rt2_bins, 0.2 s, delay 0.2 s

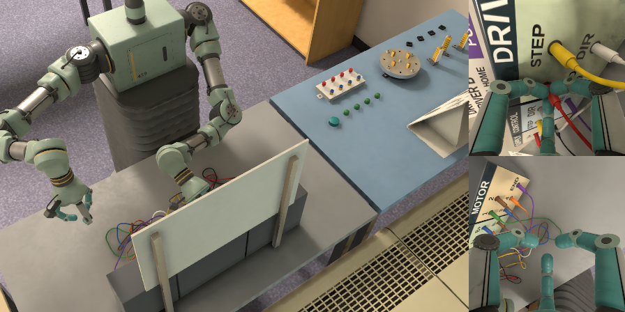R 495 -446 1091, 26 4 -97, -96 -14 -26, 26, tips 0 -21 133, 18 11 132, -18 11 132. L 652 -95 979, 89 17 -42, -23 -62 -75, 8, tips 0 14 132, 5 -3 129, -15 -6 132. Base. Camera 1300 -538 2317, -49 37 -79, 57 82 3

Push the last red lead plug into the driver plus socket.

0 128 128 128 128 128 128 208 128 128 128 128 128 128 128 128 128 128 128 128 128 128 128 255 128 130 129 131 127 132 125 127 130 128 128 128
